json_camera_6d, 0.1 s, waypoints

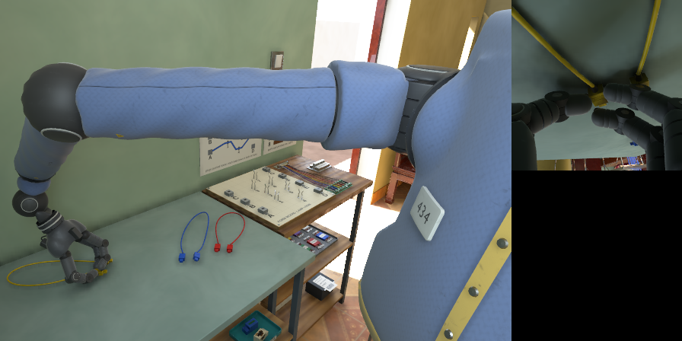R -442 285 986, 47 78 41, 18 -54 82, 5, tips 0 -17 159, 15 17 161, -15 5 157. Base. Camera 684, 5 -92 -40
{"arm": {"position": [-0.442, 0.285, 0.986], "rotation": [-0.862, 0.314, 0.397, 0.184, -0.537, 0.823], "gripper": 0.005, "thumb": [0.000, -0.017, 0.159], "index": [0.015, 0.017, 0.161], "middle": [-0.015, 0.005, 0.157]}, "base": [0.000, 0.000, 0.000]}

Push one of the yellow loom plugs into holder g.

{"arm": {"position": [-0.422, 0.232, 0.982], "rotation": [-0.904, 0.264, 0.336, 0.143, -0.554, 0.820], "gripper": 0.000, "thumb": [0.000, -0.014, 0.157], "index": [0.015, 0.010, 0.158], "middle": [-0.015, 0.008, 0.158]}, "base": [0.000, 0.000, 0.000]}
